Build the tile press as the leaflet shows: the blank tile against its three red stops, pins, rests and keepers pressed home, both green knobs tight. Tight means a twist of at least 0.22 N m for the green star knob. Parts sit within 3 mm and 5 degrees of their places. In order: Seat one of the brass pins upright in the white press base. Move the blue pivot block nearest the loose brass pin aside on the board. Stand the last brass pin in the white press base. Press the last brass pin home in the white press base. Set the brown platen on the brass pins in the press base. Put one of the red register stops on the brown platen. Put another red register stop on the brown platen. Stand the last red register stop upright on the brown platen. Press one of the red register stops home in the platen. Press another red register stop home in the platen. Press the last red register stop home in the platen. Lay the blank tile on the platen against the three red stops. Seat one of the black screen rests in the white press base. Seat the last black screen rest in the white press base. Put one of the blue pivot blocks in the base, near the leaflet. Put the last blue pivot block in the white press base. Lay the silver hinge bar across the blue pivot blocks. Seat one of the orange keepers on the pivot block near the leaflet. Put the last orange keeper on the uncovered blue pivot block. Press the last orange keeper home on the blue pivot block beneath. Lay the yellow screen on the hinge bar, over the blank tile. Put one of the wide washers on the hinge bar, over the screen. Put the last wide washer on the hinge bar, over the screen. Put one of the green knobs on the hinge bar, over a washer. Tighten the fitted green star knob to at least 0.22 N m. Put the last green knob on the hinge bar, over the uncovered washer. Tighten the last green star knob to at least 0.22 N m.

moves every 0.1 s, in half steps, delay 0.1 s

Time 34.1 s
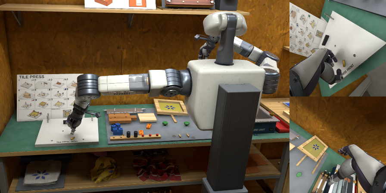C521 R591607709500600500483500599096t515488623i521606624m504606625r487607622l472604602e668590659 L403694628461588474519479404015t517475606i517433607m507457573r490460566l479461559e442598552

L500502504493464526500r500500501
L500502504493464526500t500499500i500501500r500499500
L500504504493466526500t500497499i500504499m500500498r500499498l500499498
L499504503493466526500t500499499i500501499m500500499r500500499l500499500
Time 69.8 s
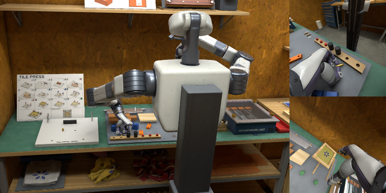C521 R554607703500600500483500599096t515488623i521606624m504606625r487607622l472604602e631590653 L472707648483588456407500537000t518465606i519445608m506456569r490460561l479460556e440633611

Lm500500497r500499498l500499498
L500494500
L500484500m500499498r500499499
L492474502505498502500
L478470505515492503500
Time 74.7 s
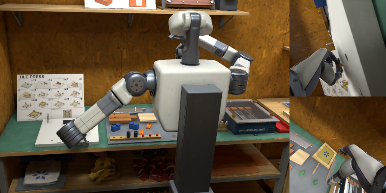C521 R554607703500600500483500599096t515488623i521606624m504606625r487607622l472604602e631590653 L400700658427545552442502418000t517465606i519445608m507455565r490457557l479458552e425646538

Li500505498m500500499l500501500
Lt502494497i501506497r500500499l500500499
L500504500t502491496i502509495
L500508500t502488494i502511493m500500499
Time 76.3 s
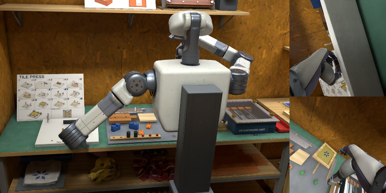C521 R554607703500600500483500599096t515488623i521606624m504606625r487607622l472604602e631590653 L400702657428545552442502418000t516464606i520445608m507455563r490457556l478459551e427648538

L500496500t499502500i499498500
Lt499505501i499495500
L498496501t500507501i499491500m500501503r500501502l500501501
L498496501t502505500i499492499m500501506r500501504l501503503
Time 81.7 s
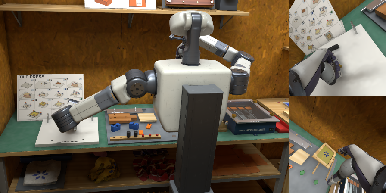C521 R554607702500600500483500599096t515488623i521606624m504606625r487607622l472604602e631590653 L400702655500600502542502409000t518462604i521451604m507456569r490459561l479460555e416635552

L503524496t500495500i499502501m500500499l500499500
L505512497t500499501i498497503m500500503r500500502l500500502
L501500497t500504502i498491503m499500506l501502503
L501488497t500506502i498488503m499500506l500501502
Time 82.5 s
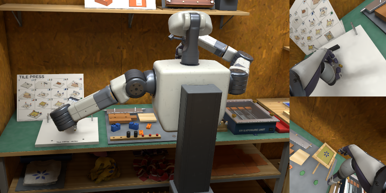C521 R554607703500600500483500599096t515488623i521606624m504606625r487607622l472604602e631590653 L400699655500600500542500409006t517467607i518437608m506456574r490459564l479461558e415634552

Li500502500
L500500500i500501500r500501501
L500488500r500501501
L500478500
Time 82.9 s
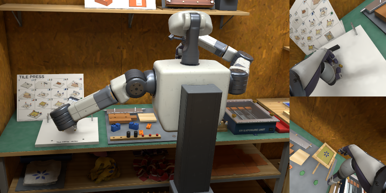C521 R554607703500600500483500599096t515488623i521606624m504606625r487607622l472604602e631590653 L400699655500600500542500409005t517468607i518438608m506456574r490459566l478461560e415633552

L504472503500504500500
L507476505500510500500
L508482507500512500500
L507488505500510500500
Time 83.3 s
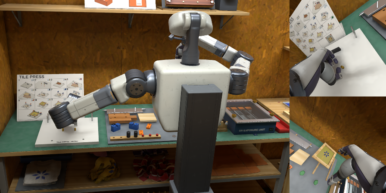C521 R554607703500600500483500599096t515488623i521606624m504606625r487607622l472604602e631590653 L401694655500600500538500408005t517468607i518438608m506456574r490460566l478461560e414631551

hold
L503498501
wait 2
Lt500501502i500498502m500500501
Lt500513511i498482508m500498509r500500504l501501501
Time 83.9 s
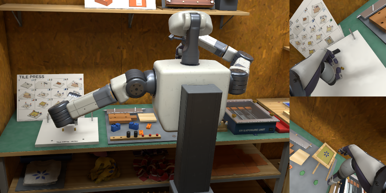C521 R554607703500600500483500599096t515488623i521606624m504606625r487607622l472604602e631590653 L402693656500600500536500407005t517468607i518438608m506456574r490460566l478461560e413630552

Lt500539515i498463509m498473534r498491529l501500516
Lt498558503i502442499m497435539r496456548l497480540
Lt497553490i505456494m498421522r495421537l492437538
Lt496533484i505470489m500442501r498426513l489417508
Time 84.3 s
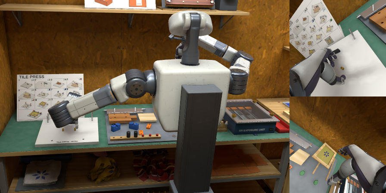C521 R554607703500600500483500599096t515488623i521606624m504606625r487607622l472604602e631590653 L402693656500600500536500407071t517503622i516400618m504432609r488451596l479461579e413630552

Lt499513489m501473493r502450491l491436486
Lm501489495r502480491l498471480
Lr501490494l501491491
L510494506501502502500t501492508i500510509m500503504r500504504l504504505
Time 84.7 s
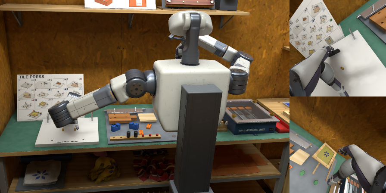C521 R554607703500600500483500599096t515488623i521606624m504606625r487607622l472604602e631590653 L402693656500600500536500407096t514536606i521371607m504373610r487373607l467378587e413630552

L528484519t500490509i500510509m500509508r500505504l503505505
L554476537500506500500t500496504i500501500m500501500l501503504
L578474554500506500500t500493504i500503500m500503501r500505504l501503503
L592480562498508501500t500499500i500502502m500503503
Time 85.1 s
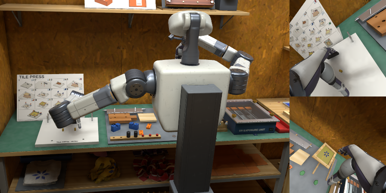C521 R554607703500600500483500599096t515488623i521606624m504606625r487607622l472604602e631590653 L407691659500600501534501406096t515528614i521378614m504377614r487376610l471381591e414632554

L601486567500508500500i500503503m500504504
L602490568500508500500t500501499i500502502m500503503
L602494568501508502500t500500501m500501500
L602496568501510502500t500497502i500504502m500502501
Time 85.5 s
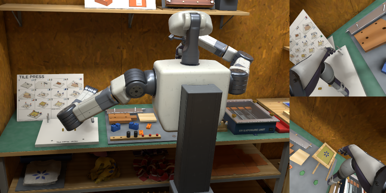C521 R554607703500600500483500599096t515488623i521606624m504606625r487607622l472604602e631590653 L425688672500600500529500404096t515527614i521380615m504379616r487380613l472383593e420640566

L602500568501510502500t500501500i500500501m500501501
L599504568500508500500t500499500i500502501m500502501
L599508568500508500500t500501499i500499499m499500500
L598514566500508500500i500499499
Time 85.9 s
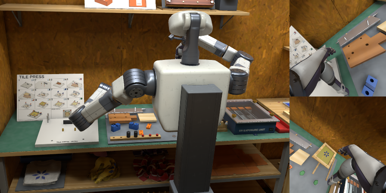C521 R554607703500600500483500599096t515488623i521606624m504606625r487607622l472604602e631590653 L445687685499600500523501403096t515526615i521381616m504381617r487380613l472383593e430648581

L596518562501508502500m500499500
L583522554501508502500
L563522542
L538520525502504499500
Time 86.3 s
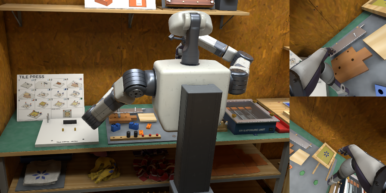C521 R554607703500600500483500599096t515488623i521606624m504606625r487607622l472604602e631590653 L463691697498600500518501402096t515526615i521381616m504380617r487380613l472383593e442651594

hold
hold
L500500500
L500500500
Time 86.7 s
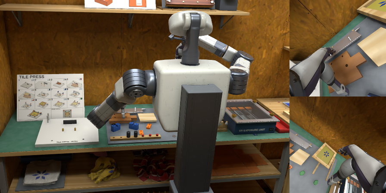C521 R554607703500600500483500599096t515488623i521606624m504606625r487607622l472604602e631590653 L468693700498600501516501401096t515526615i521381616m504380617r487380613l472383593e446652597

hold
hold
L498512501e496498502
L498524501
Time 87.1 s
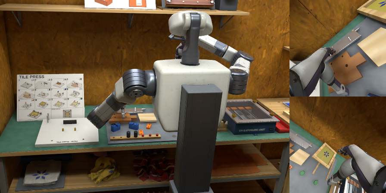C521 R554607703500600500483500599096t515488623i521606624m504606625r487607622l472604602e631590653 L468693700498600501516501401096t515526615i521381616m504380617r487380613l472383593e446652597

L498530501
L498526501
L500524500
L500522500
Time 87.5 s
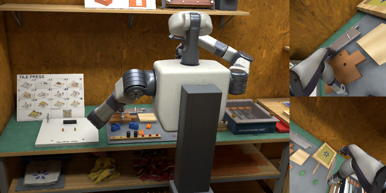C521 R554607703500600500483500599096t515488623i521606624m504606625r487607622l472604602e631590653 L467698700498600501516501401096t515526615i521381616m504380617r487380613l472383593e446653597

L502514499
hold
hold
Lt500498502i500504503m500505503r500506504l500504504
Lt500495503
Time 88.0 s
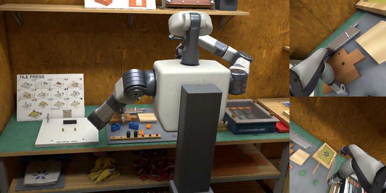C521 R554607703500600500483500599096t515488623i521606624m504606625r487607622l472604602e631590653 L468701700498600501516501401096t515526615i521381616m504380617r487380613l472383593e447654596

Li500505504m500505504r500506504l500504504
Li500505503m500505503r500504502l500505504
Lt500498501i500505503
Lt500498501
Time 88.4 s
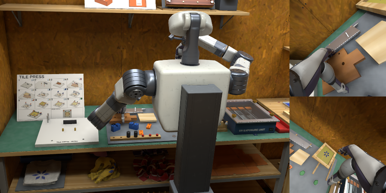C521 R554607703500600500483500599096t515488623i521606624m504606625r487607622l472604602e631590653 L468701700498600501516501401096t515521618i521386620m504386621r487387618l472389597e447654596

Lt500497502
Lt499500500i500502501r500505503l500504503
Lt500493502i500506502m500503500r500506503l500505503
Lt500484504i500510503m500505501
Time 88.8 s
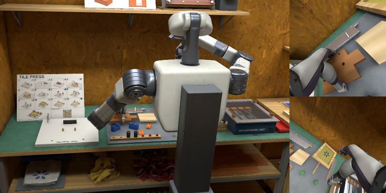C521 R554607703500600500483500599096t515488623i521606624m504606625r487607622l472604602e631590653 L468701700498600501516501401096t515519619i521389621m504388622r487389619l472392600e447654596

Lt501480505i500512503m500506501
Lt500479505i500513504m500506502r500504501
Lt499479504i500515504r500505501
hold
Lm500507501
